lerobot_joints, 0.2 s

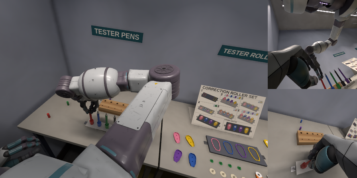R joints 118 21 -106 120 67 -97 138, 570 48 982, -9 8 -99, 79 -60 -12, 1, tips 21 48 153, 34 70 155, 9 68 154. L joints -36 9 16 137 147 -50 -123, 293 178 966, 78 -57 -26, -21 15 -96, 30, tips 22 -33 154, 30 -83 155, 6 -84 154. Torso joints 487. Base. Camera 74 -304 1598, 79 13 -60, 23 -97 8
{"right_j1.pos": 117.6, "right_j2.pos": 20.5, "right_j3.pos": -105.5, "right_j4.pos": 119.9, "right_j5.pos": 66.6, "right_j6.pos": -97.4, "right_j7.pos": 137.6, "right_grip.pos": 1, "right_thumb_x.pos": 20.9, "right_thumb_y.pos": 47.8, "right_thumb_z.pos": 152.9, "right_index_x.pos": 34.0, "right_index_y.pos": 69.9, "right_index_z.pos": 154.7, "right_middle_x.pos": 8.8, "right_middle_y.pos": 68.0, "right_middle_z.pos": 153.7, "left_j1.pos": -35.5, "left_j2.pos": 9.1, "left_j3.pos": 16.0, "left_j4.pos": 137.3, "left_j5.pos": 146.8, "left_j6.pos": -49.5, "left_j7.pos": -123.0, "left_grip.pos": 25, "left_thumb_x.pos": 21.6, "left_thumb_y.pos": -33.2, "left_thumb_z.pos": 153.7, "left_index_x.pos": 29.6, "left_index_y.pos": -82.9, "left_index_z.pos": 154.5, "left_middle_x.pos": 6.0, "left_middle_y.pos": -83.5, "left_middle_z.pos": 154.4, "t1.pos": 486.8, "forward.pos": 0.0, "left.pos": 0.0, "turn_left.pos": 0.0}

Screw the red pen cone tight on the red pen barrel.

{"right_j1.pos": 117.0, "right_j2.pos": 18.9, "right_j3.pos": -105.1, "right_j4.pos": 118.3, "right_j5.pos": 68.9, "right_j6.pos": -100.7, "right_j7.pos": 143.3, "right_grip.pos": 0, "right_thumb_x.pos": 20.9, "right_thumb_y.pos": 49.8, "right_thumb_z.pos": 152.9, "right_index_x.pos": 34.0, "right_index_y.pos": 68.9, "right_index_z.pos": 154.7, "right_middle_x.pos": 8.8, "right_middle_y.pos": 67.0, "right_middle_z.pos": 153.7, "left_j1.pos": -35.6, "left_j2.pos": 9.1, "left_j3.pos": 15.9, "left_j4.pos": 137.2, "left_j5.pos": 146.7, "left_j6.pos": -49.6, "left_j7.pos": -123.0, "left_grip.pos": 25, "left_thumb_x.pos": 21.8, "left_thumb_y.pos": -33.2, "left_thumb_z.pos": 153.7, "left_index_x.pos": 29.6, "left_index_y.pos": -83.2, "left_index_z.pos": 154.2, "left_middle_x.pos": 5.6, "left_middle_y.pos": -83.5, "left_middle_z.pos": 154.4, "t1.pos": 487.4, "forward.pos": 0.0, "left.pos": -0.2, "turn_left.pos": 0.0}
